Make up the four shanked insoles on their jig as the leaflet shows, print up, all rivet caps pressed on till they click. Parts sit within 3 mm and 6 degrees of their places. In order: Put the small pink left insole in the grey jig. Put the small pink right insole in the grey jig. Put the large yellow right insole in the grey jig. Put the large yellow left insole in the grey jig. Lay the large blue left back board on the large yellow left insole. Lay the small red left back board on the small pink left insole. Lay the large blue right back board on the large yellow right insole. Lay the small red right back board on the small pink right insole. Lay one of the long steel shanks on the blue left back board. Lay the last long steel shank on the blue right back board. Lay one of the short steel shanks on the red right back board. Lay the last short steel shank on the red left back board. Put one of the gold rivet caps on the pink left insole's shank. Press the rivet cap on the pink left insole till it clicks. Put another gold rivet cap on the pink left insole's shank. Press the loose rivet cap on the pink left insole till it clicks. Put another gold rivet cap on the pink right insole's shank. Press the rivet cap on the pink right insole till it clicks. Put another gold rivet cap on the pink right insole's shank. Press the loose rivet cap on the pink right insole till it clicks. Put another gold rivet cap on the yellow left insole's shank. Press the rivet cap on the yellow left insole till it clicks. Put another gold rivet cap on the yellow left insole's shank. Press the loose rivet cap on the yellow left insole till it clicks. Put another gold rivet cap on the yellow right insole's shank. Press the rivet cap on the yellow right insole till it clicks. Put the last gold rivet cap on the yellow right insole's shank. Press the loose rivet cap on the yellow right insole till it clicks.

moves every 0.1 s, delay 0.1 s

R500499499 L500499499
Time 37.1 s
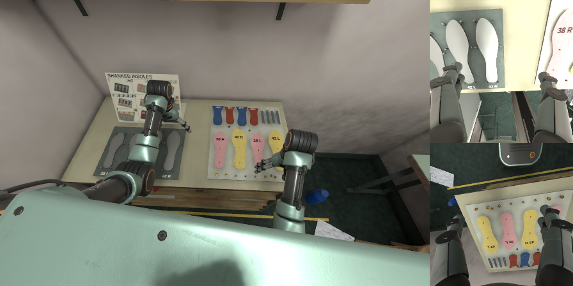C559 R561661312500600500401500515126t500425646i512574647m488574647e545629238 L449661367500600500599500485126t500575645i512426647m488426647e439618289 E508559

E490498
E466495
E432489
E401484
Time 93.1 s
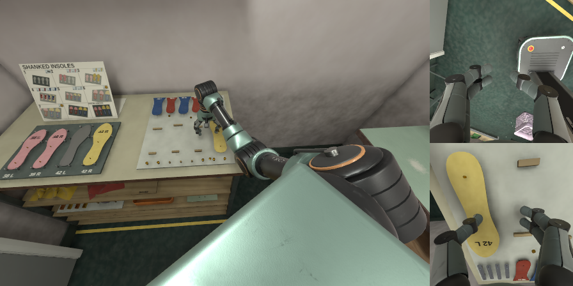C552 R495654388500600501400500493065t500458646i512540646m488540646e536614321 L417686220492599490586512549030t500524645i512477647m488477647e462619158 E464552

R522501502
R509500501500499500500
hold
R500499499
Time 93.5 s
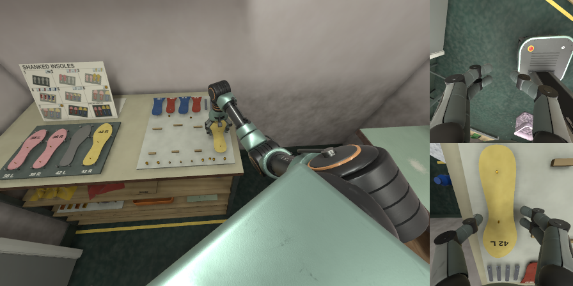C552 R503654390500600500401500489065t500458646i512540646m488540646e541614322 L416686220491599490586512549030t500524645i512477647m488477647e462619158 E464552

hold
hold
hold
R500500499
R499500498
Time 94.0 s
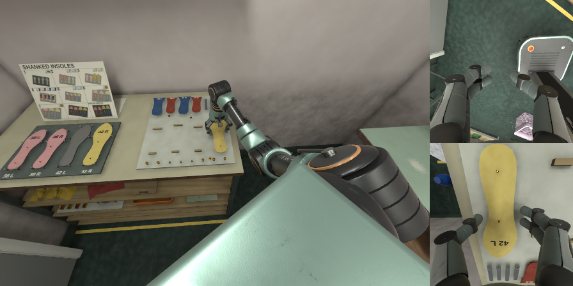C552 R503655390500600500401500489065t500458646i512540646m488540646e541614322 L416686220491599490586512549030t500524645i512477647m488477647e462619158 E464552

hold
hold
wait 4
R501502500
R501505500500499500500
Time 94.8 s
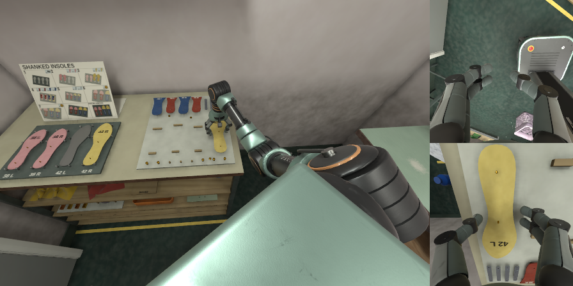C552 R503655389500600500401500489065t500458646i512540646m488540646e541614322 L417686220491599490586512549030t500524645i512477647m488477647e462619158 E464552

R501510500500498500500
R501513500500498500500
R501513500
R500510500
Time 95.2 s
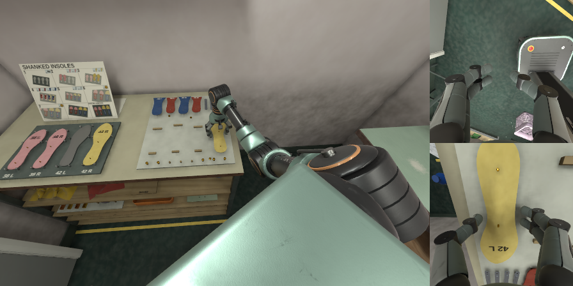C552 R503660390500600500401500487065t500458646i512540646m488540646e541614321 L417686220491599490586512549030t500524645i512477647m488477647e462619158 E464552

R500507499
R500503499
R500501499
hold
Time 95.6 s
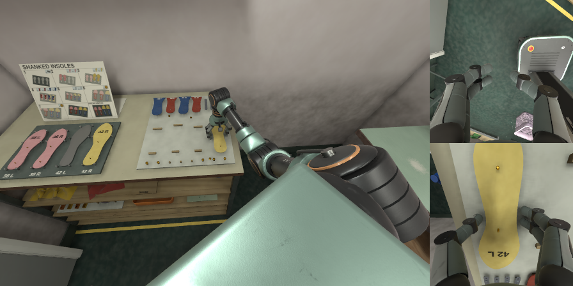C552 R503663390500600500401500487065t500458646i512540646m488540646e541615321 L417686220491599490586512549030t500524645i512477647m488477647e462619158 E464552

hold
Rt500504500i500496500m500496500
Rt500505500i500495500m500495500
Rt500505500m500495500
Rt500505500i500495500m500495500
Rt500505500i500495500m500495500
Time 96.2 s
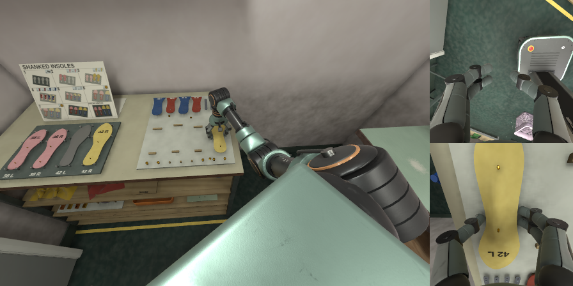C552 R503663390500600500401500487055t500463646i512535646m488536647e541615321 L417686220491599490586512549030t500524645i512477647m488477647e462619158 E464552

Rt500501500i500500501m500499500
Rt500505499i500498500m500497500
Rt500509498i500494499m500494499
Rt500512498i500491499m500491499
Ri500492499
R501497499t500512498i500491498m500490498
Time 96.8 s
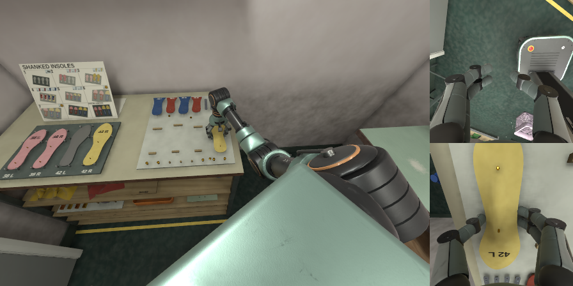C552 R503663390500600500401500487052t500465645i512534647m488535647e541615321 L417686220491599490586512549030t500524645i512477647m488477647e462619158 E464552

R501493499
R500489499
R500485499i500492499
R500483499
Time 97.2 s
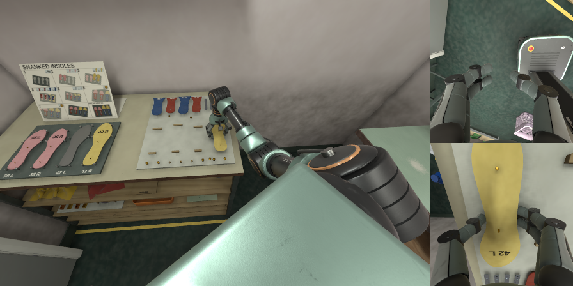C552 R503660390500600500401500487052t500465645i512533646m488535646e541614321 L417686220491599490586512549030t500524645i512477647m488477647e462619158 E464552

R501485499
R501489499
R501494499
hold
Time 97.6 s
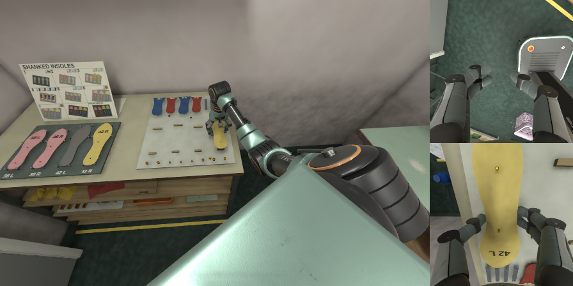C552 R503655390500600500401500487052t500465645i512534646m488535646e541614322 L417686220491599490586512549030t500524645i512477647m488477647e462619158 E464552

hold
R495498499500502500500
R488498498500505500500
R480499496500510500500
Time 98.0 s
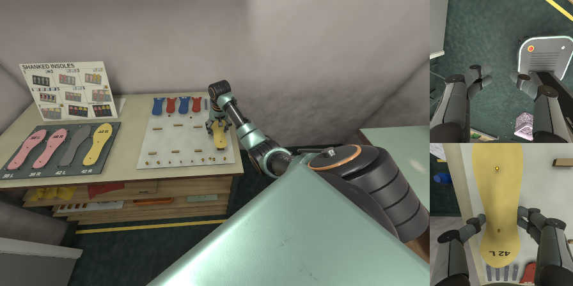C552 R502654390500600500401500489052t500465645i512534646m488535646e539613322 L416686220491599490586512549030t500524645i512477647m488477647e462619158 E464552

R472499495501514500500
R468499494501516500500
R466498494501517500500
R467499494501517500500
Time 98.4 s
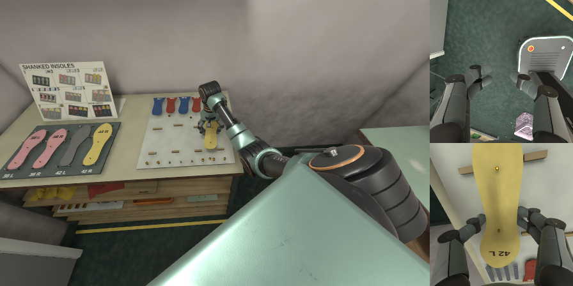C552 R490655388500600500400500509052t500465645i512534646m488535646e528613321 L417686220491599490586512549030t500524645i512477647m488477647e463619158 E464552

R466499494501517500500
R467499494501516500500
R470498495501515501500
R477498496501511501500
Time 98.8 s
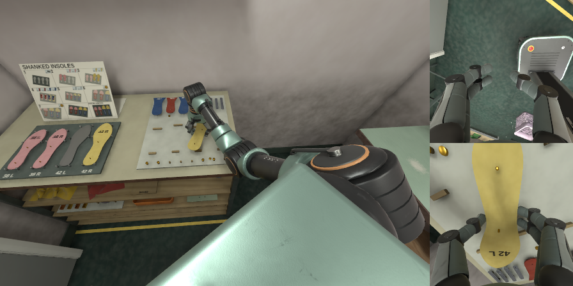C552 R476654386500600502406500533052t500465645i512534646m488535646e517610319 L417686220491599490586512549030t500524645i512477647m488477647e463619158 E464552

R486499497501507500500
R494499498501504500500
hold
R500499499
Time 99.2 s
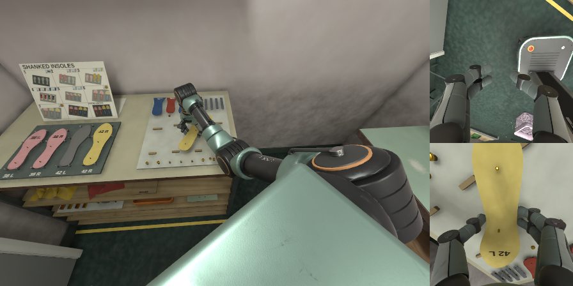C552 R470654385500600503409499542052t500465645i512534646m488535646e514609319 L417686220492599490586512549030t500524645i512477647m488477647e463619158 E464552

hold
hold
B506502507
R501499499 B516505519
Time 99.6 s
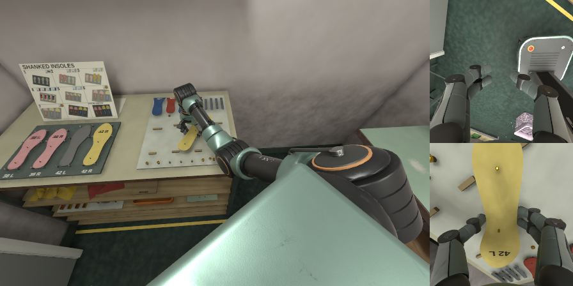C552 R470654385500600503409499542052t500465645i512534646m488535646e513609319 L416685220491599491586512549030t500524645i512477647m488477647e462619158 E464552

B529509533
B540513545
B549517555
B555520563
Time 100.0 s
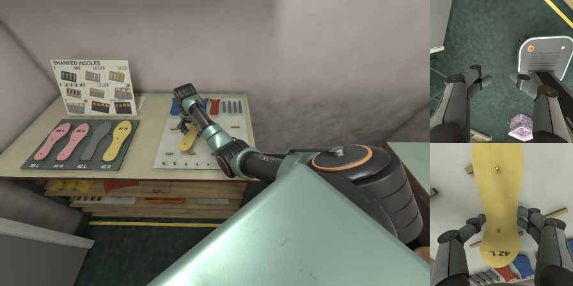C552 R470655385500600503409499542052t500465645i512534646m488535646e513609319 L416685220491599490586512549030t500524645i512477647m488477647e462619158 E464552

B560523570
B562523572
B562523572
B560522570
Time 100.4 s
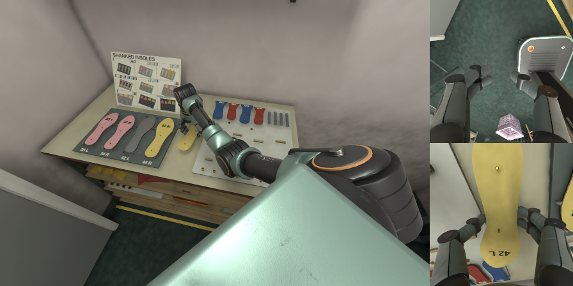C552 R470655385500600502409499542052t500465645i512534646m488535646e514609318 L417686220492599490586512549030t500524645i512477647m488477647e463619158 E464552

B556521566
B549518557
B541515548
B530510536
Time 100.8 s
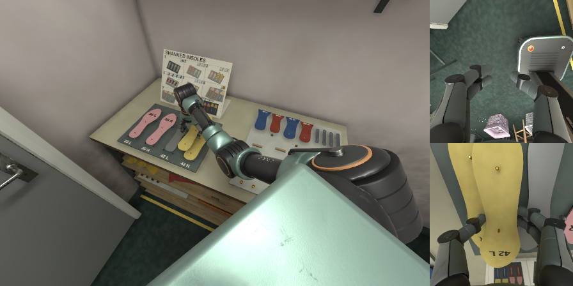C552 R471655385501600502409500542052t500465645i512534646m488535646e516609318 L417686220492599490586512549030t500524645i512477647m488477647e464619157 E464552

B519506523
hold
hold
hold
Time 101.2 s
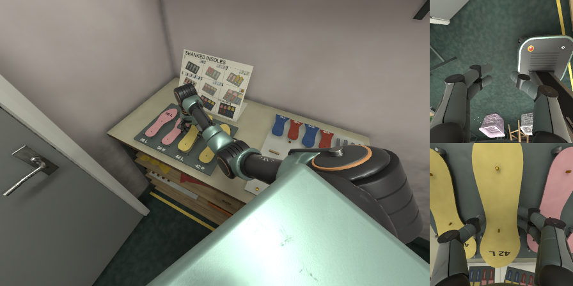C552 R471654385501600503409499542052t500465645i512534646m488535646e515609318 L417686220492599491586512549030t500524645i512477647m488477647e463619157 E464552

hold
hold
hold
hold
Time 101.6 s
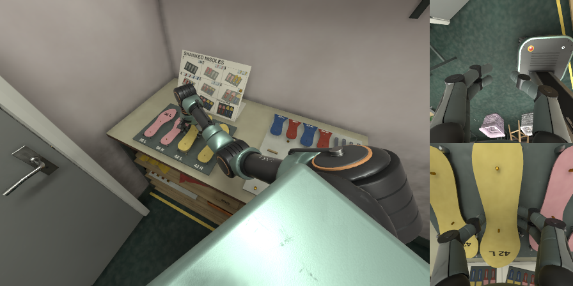C552 R470655385500600502409499542052t500465645i512534646m488535646e514609319 L417686220492599490586512549030t500524645i512477647m488477647e463619158 E464552

hold
hold
hold
hold
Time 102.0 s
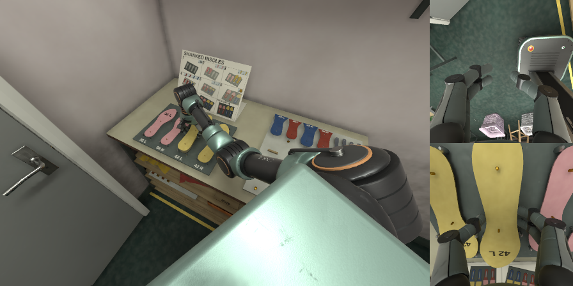C552 R470654385500600503409499542052t500465645i512534646m488535646e514609319 L417686220491599491586512549030t500524645i512477647m488477647e462619158 E464552

R499500501
R498502502
R498505502
R499507501
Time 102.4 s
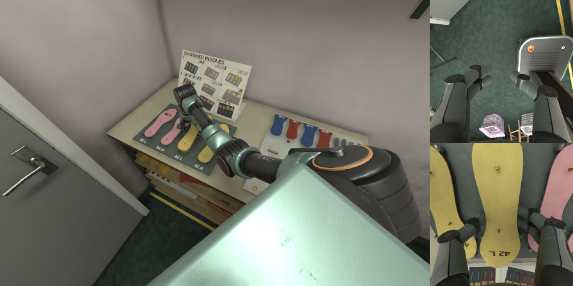C552 R469656386500600502409499542052t500465645i512534646m488535646e514608319 L417686220492599490586512549030t500524645i512477647m488477647e463619158 E464552

R500505501
R500504500
hold
hold
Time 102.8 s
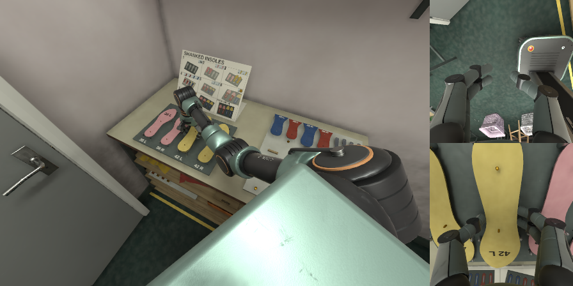C552 R469658386500600502409499542052t500465645i512534646m488535646e513608319 L417686220492599490586512549030t500524645i512477647m488477647e463619158 E464552

R501499499
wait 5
R501500500
R501502500
R501505500
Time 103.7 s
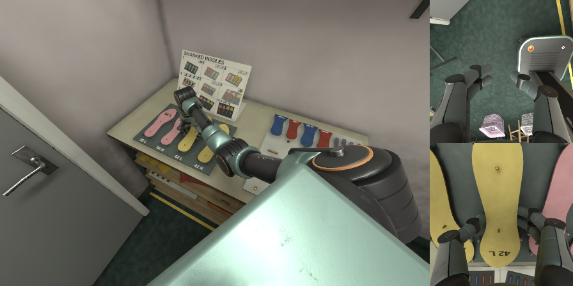C552 R469659387500600503409499542052t500465645i512534646m488535646e514608320 L417686220492599490586512549030t500524645i512477647m488477647e463619158 E464552

R501507500
R501506499
R501503499
R501502499
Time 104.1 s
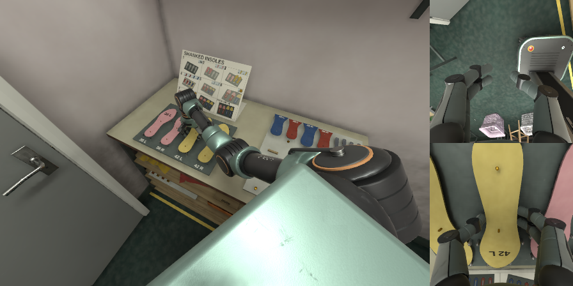C552 R470661387500600503409499542052t500465645i512534646m488535646e514608319 L417686220492599490586512549030t500524645i512477647m488477647e463619158 E464552

Rt500508499i500493499m500493499
Rt500503500i500498500m500497500
Rt500499500i500501500m500501500
Rt500498500i500502500m500502500
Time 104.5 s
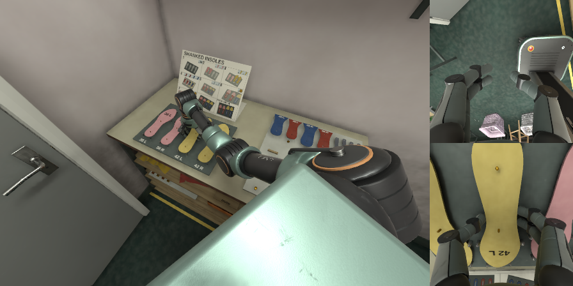C552 R470662387500600503409499542055t500463646i512535646m488537647e514608320 L417686220492599490586512549030t500524645i512477647m488477647e463619158 E464552

Rt500497500i500503500m500503500
Rt500497500i500504500m500503500
Rt500497500
Ri500503500m500501500
Rt500498500
Rt500498500i500502500
R500499499
R500497499
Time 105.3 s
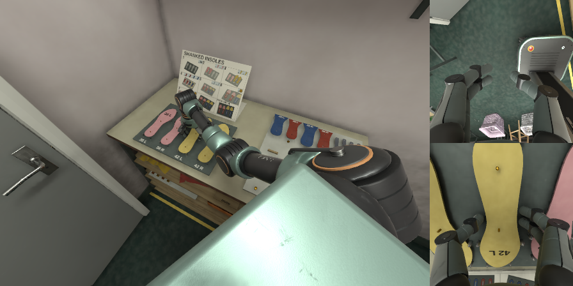C552 R470662387500600503409499542062t500459645i512539646m488539647e514608319 L417686220492599490586512549030t500524645i512477647m488477647e463619158 E464552

R500494499
R501488500
R501483500t500501500
R501482500
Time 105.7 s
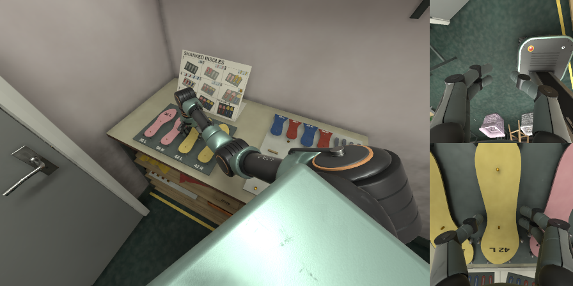C552 R470658387500600503409499542063t500459645i512539646m488539647e514608320 L417686220492599490586512549030t500524645i512477647m488477647e463619158 E464552

R500484499
R500490499
hold
hold
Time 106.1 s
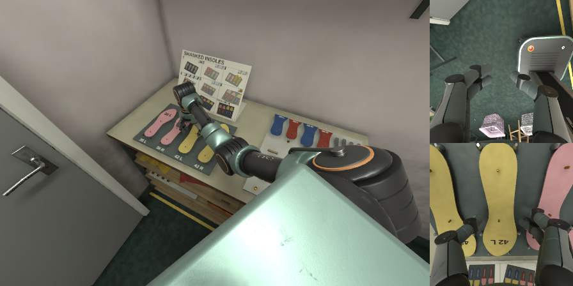C552 R469654387500600503409499542062t500460645i512539646m488539647e513607320 L417686220492599490586512549030t500524645i512477647m488477647e463619158 E464552

R509499499t500504500i500496500m500496500
R519498499t500505500i500495500m500495500
R535498499t500505500m500495500
R546498500t500505500i500495500m500495500
R554499501t500502500i500499500m500498500
